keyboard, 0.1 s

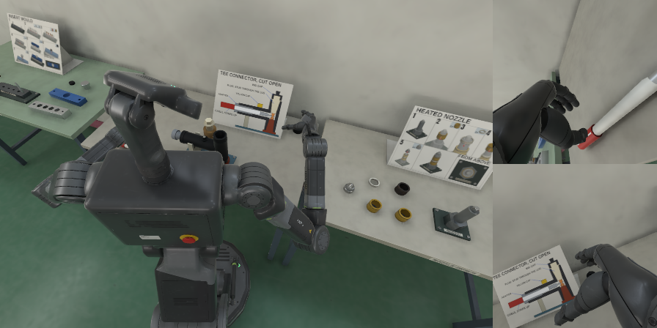R 221 673 758, -54 45 71, 75 -13 65, 96, tips 15 -12 123, 21 106 124, 4 106 125, -13 107 122, -28 104 102. L -576 913 865, -48 83 27, -33 11 -94, 42, tips 15 -19 124, 21 -75 126, 4 -76 125, -13 -77 121, -28 -79 110. Base. Camera 996, 2 79 61, 100 -3 0

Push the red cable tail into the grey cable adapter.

L> a10 f4 w1 k2 z2 index 0 -1 0 middle 0 -1 0
